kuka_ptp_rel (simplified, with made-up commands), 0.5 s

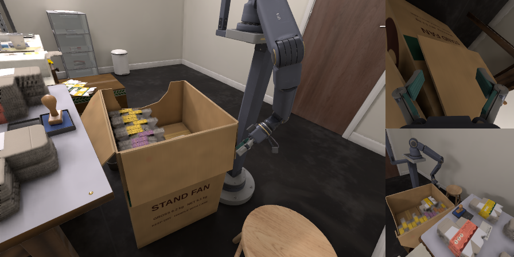R joints -56 116 23 91 61 -77 62, 255 167 552, 67 -23 -70, 70 53 49, 96. Camera 790 509 1059, -52 -64 -56, -80 59 7

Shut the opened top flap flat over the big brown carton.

PTP_REL {A1 -0.46, A2 2.18, A3 0.64, A4 -0.89, A5 -0.90, A6 -0.75, A7 -0.62}
